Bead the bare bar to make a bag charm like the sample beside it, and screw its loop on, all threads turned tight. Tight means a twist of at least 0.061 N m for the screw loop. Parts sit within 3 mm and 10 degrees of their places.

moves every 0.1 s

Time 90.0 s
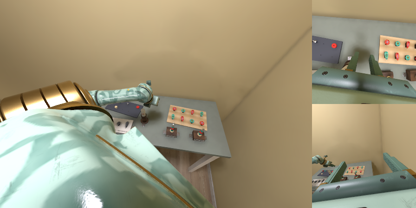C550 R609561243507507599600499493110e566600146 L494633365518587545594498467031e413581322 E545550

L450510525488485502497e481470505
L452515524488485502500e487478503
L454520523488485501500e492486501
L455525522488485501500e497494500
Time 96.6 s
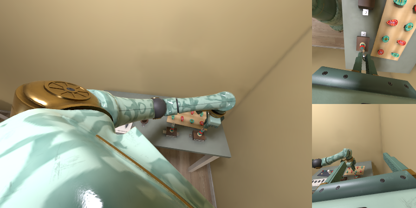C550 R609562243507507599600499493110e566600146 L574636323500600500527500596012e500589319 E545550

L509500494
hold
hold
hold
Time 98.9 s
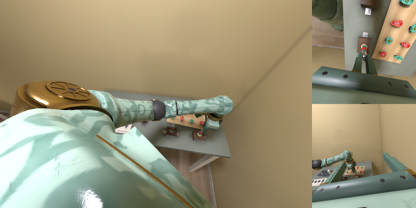C550 R609561243507507599600499493110e566600146 L572641322500600500525500597012e500591317 E545550

hold
hold
L500501500500521500500
L500501500500542500500
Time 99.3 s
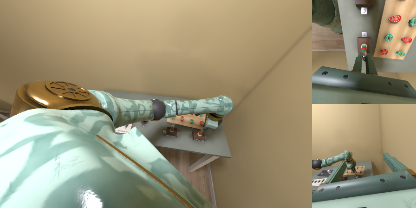C550 R609561243507507599600499493110e566600146 L572641322501600500545500589012e500591317 E545550

L500501500500550499500
L500501500500551499500
L499501500501551499500
L499501500501551499500
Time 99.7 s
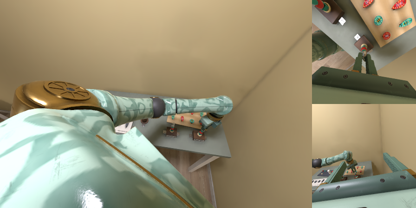C550 R609561243507507599600499493110e566600146 L572641322501600500593499535012e499589319 E545550

L500501500500552500500
L500501501500552500500
L500501500500551499500
L500501500500551499500
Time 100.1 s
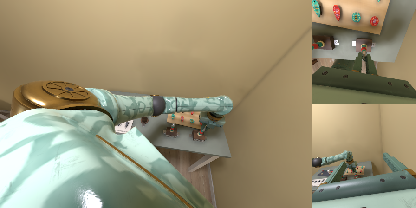C550 R609561243507507599600499493110e566600146 L572641322500600500592499461012e499588321 E545550

L500501500500551499500
L500501500500551499500
L500501500500551499500
L500501500500552499500
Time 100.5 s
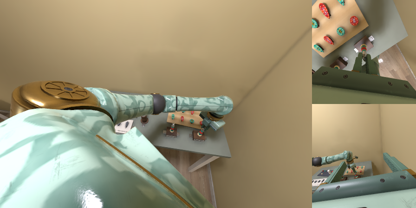C550 R609561243507507599600499493110e566600146 L572641322500600500541500409012e500587322 E545550

L500501500500552499500e499501500
L500501500500551499500
L500501500500551499500
L500501500500548499500
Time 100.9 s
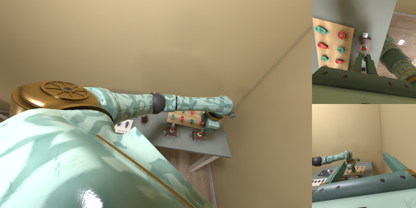C550 R609561243507507599600499493110e566600146 L572641322501600500468500405012e499586323 E545550

L500501500500531500500
L500501500500512500500
hold
hold
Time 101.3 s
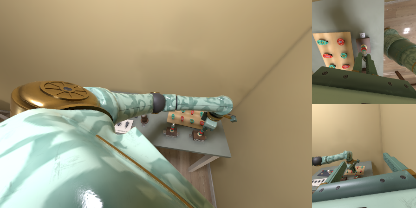C550 R609561243507507599600499493110e566600146 L572641322501600500451500413012e499586323 E545550

L500501500500500500514
hold
L500500500
hold
L499499500500496500500
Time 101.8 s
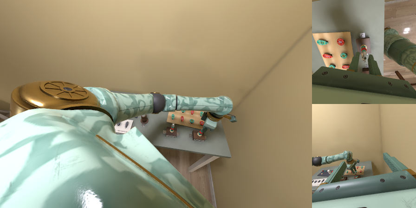C550 R609561243507507599600499493110e566600146 L572641322500600500451500413026e499586323 E545550

L499499500500478500500
L500500500500458500500
L500500500500448500500
L500499500500446500500
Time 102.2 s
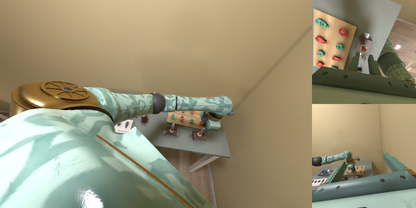C550 R609561243507507599600499493110e566600146 L572641322501600500500500400026e499586323 E545550

L500499500500446500500
L500500500500446501500
L499500500500446501500
L499499499500446500500e499505495
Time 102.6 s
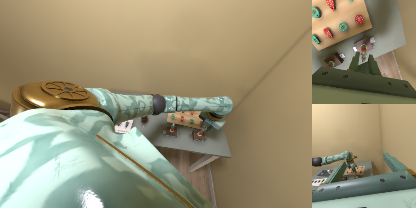C550 R609561243507507599600499493110e566600146 L572641322500600500572500431026e499587322 E545550

L500499500500446500500
L500499500500445500500
L499500500500445500500
L500500500499446500500
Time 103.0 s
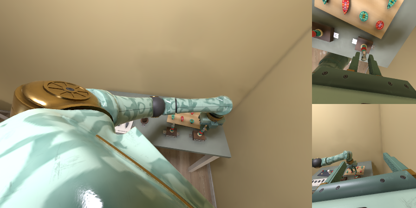C550 R609562243507507599600499493110e566600146 L572641322501600500600499505026e499589320 E545550

L500500500499446501500
L500499500500446501500
L499499499500446501500
L499499500500446500500
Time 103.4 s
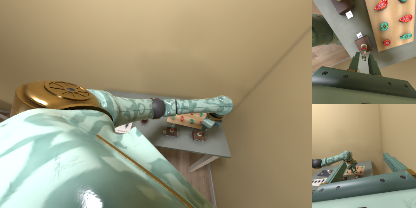C550 R609562243507507599600499493110e566600146 L572641322501600500566500575026e499590318 E545550

L500500500500446500500
L500500500500446501500
L500499500500446501500
L500499500500446500500
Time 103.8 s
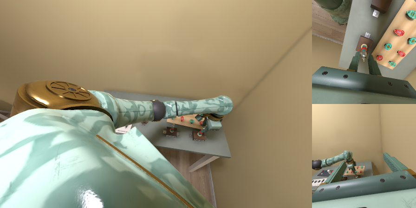C550 R609562243507507599600499493110e566600146 L572641322500600500491500600026e500592316 E545550

L499499500500446500500
L499500500499446500500
L500500500499446500500
L500500499500449501500
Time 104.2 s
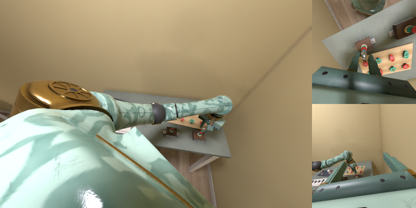C550 R609562243507507599600499493110e566600146 L572641322501600499417501555026e500594313 E545550

L500499500500468501500
L499499500500488500500
hold
L500500500500501500474
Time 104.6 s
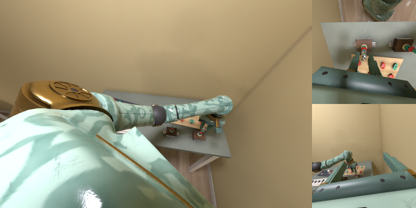C550 R609562243507507599600499493110e566600146 L572641322501600499407501538026e500594312 E545550

L500500500500501500500
hold
hold
L500500500500504500500
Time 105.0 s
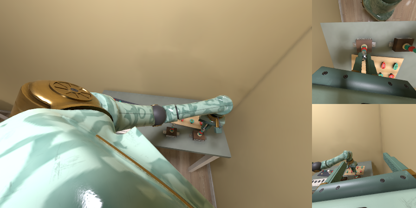C550 R609562243507507599600499493110e566600146 L572641322501600499408501538012e500594312 E545550

L500500500500522500500
L500500500500542499500
L500500500500552499500
L500500500500554499500
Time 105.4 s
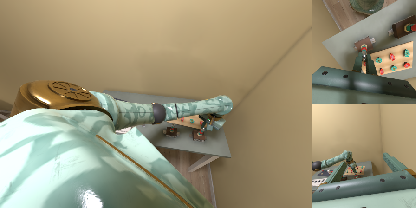C550 R609562243507507599600499493110e566600146 L572641322501600499447501585012e500592315 E545550

L500500500500554499500
L500500499501554499500
L500500500500554499500
L500500500500554500500
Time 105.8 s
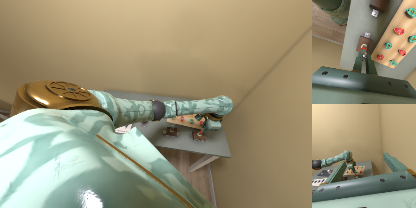C550 R609562243507507599600499493110e566600146 L572641322501600500515500599012e499591317 E545550

L500500500500554500500
L500500500500554499500
L500500500500554499500
L500500500500554499500
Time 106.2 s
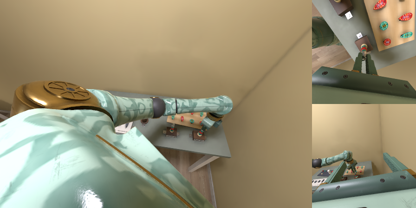C550 R609562243507507599600499493110e566600146 L572641322500600499582500558012e499589320 E545550

L500500500501554499500
L500500500501554499500
L500500500500554499500
L500500500500555499500e499500501
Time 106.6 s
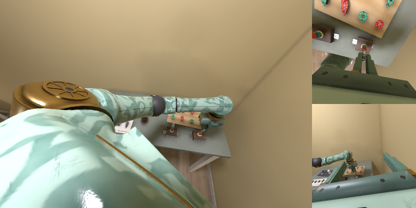C550 R609562243507507599600499493110e566600146 L572641322500600500598500481012e499588321 E545550

L500500500500555499500
L500501500500554499500
L500501500500554499500
L500501500500554499500
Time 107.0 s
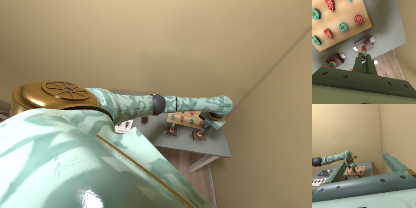C550 R609562243507507599600499493110e566600146 L572641322500600500554500416012e499587322 E545550

L500501500500554499500
L500501500500554499500
L500501500500554499500
L500501500500551499500
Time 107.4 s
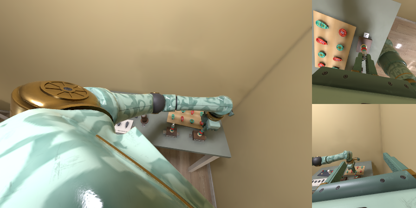C550 R609562243507507599600499493110e566600146 L572641322501600500468500405012e499586324 E545550

L500501500500532500500
L500501500500511500500
hold
hold
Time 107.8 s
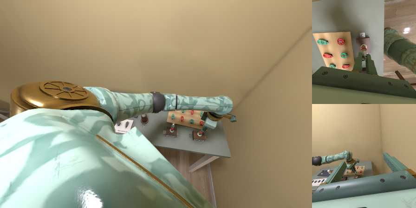C550 R609562243507507599600499493110e566600146 L572641322501600500451500413012e499585324 E545550

L500501500500500500514
hold
hold
L500499499
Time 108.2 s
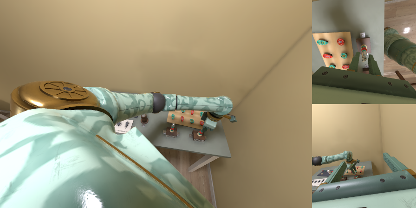C550 R609562243507507599600499493110e566600146 L572641322500600500450500413026e499585323 E545550

L500499499500487500500
L500499500500465500500
L500499500500450500500
L500499500500445500500e499505496
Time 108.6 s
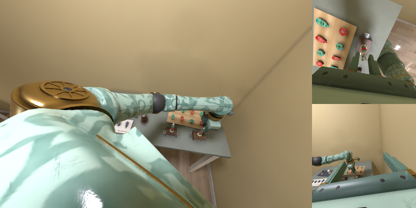C550 R609562243507507599600499493110e566600146 L572641322501600500502500400026e499586323 E545550

L500500500500444500500
L499500500500444500500
L499500500500444501500
L499500500500444501500
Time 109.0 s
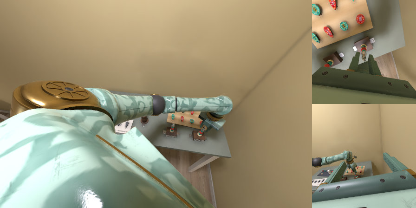C550 R609561243507507599600499493110e566600146 L572641322501600500575499434026e499587322 E545550

L500499500500444500500
L500499500500444500500
L499500500500444501500
L499500500500444501500
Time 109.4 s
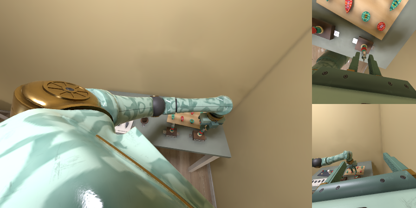C550 R609561243507507599600499493110e566600146 L572641322501600500599499512026e499589321 E545550

L500500500500444500500
L500499499500444500500
L500499499499444500500
L500500500499444500500
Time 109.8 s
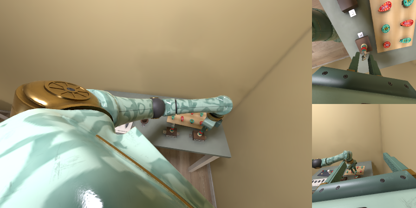C550 R609561243507507599600499493110e566600146 L572641322501600499558500581026e499590319 E545550

L500500500500444501500
L500499500500444501500e502506492
L499499500500444501500
L499500500500444500500
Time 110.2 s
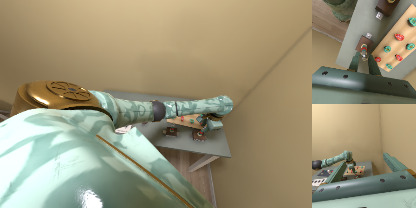C550 R609561243507507599600499493110e566600146 L572641322501600500479500598026e499592316 E545550

L500500500500444500500
L500500500500444500500
L500500500500444501500
L500499500500444501500
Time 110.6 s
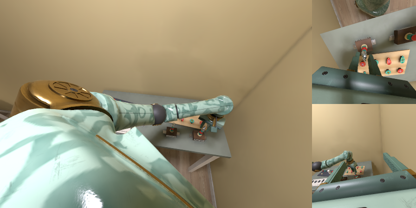C550 R609561243507507599600499493110e566600146 L572641322500600500409500541026e500594312 E545550

L499499500500444500500
L499499499500444500500
L499500500500444500500
L500500500500444500500
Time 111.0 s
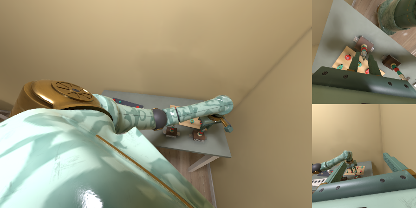C550 R609561243507507599600499493110e566600146 L572641322501600500409501460026e501597307 E545550

L500500500500457500500
L500499500500479500500
hold
hold
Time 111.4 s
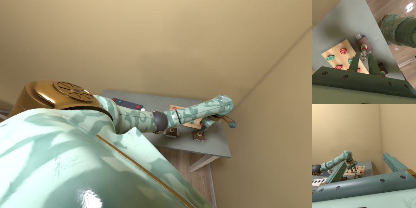C550 R609561243507507599600499493110e566600146 L572641322501600500418501443026e502597306 E545550

L500500500500500500474
hold
hold
hold
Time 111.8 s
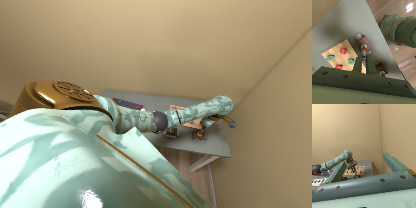C550 R609561243507507599600499493110e566600146 L572641322501600500418500443012e502597306 E545550

L499500500500513500500
L499500500500535500500
L500500500500550500500
L500500500500555500500
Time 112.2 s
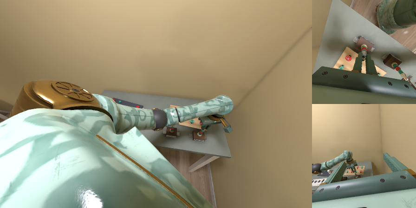C550 R609561243507507599600499493110e566600146 L572641322500600500400500493012e501596308 E545550

L500500500500556499500
L500500500500556499500
L500500500500556499500
L500500500500556499500
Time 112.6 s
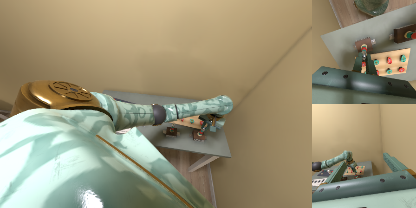C550 R609561243507507599600499493110e566600146 L572641322501600499428501569012e500594313 E545550

L500500500500556499500
L500500500500556500500
L500500500501556500500
L500500500501556499500
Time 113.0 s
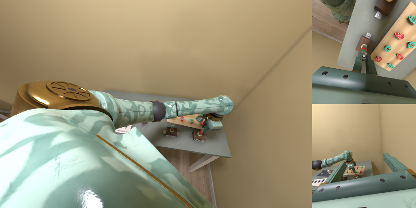C550 R609561243507507599600499493110e566600146 L572641322501600500503500600012e500592316 E545550

L500501500500556499500
L500501500500556500500
L500501500500556500500
L500501500500556499500
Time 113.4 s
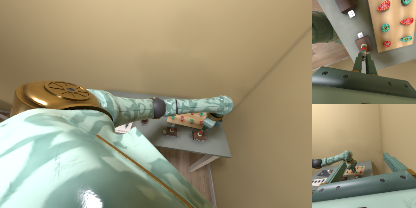C550 R609561243507507599600499493110e566600146 L572641322500600499582500557012e499589319 E545550

L499501500501556499500
L499501500501556499500
L500501500500556499500
L500501500500556500500
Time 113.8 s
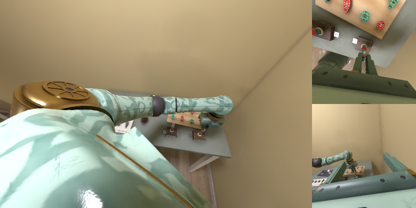C550 R609561243507507599600499493110e566600146 L572641322501600499599499487012e499588321 E545550

L500501500500556499500
L500501500500556499500
L500501500500556499500
L500501500500556499500
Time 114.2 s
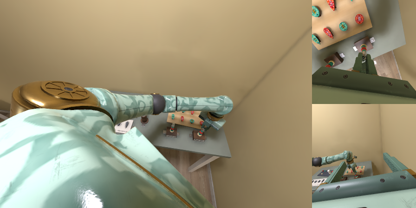C550 R609561243507507599600499493110e566600146 L572641322500600499557499418012e499587322 E545550

L500501500500556499500
L500501500500556499500
L500501500500556499500
L500501500500556499500
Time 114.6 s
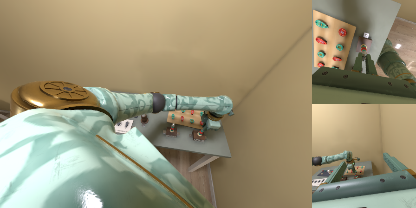C550 R609561243507507599600499493110e566600146 L572641322501600499478500402012e499586323 E545550

L500501500500543499500
L500501500500521500500
hold
hold
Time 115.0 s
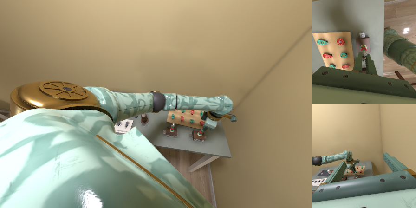C550 R609561243507507599600499493110e566600146 L572641322500600499451500413012e499585324 E545550

L500501500501500500514
hold
hold
hold
L500499499500496500500
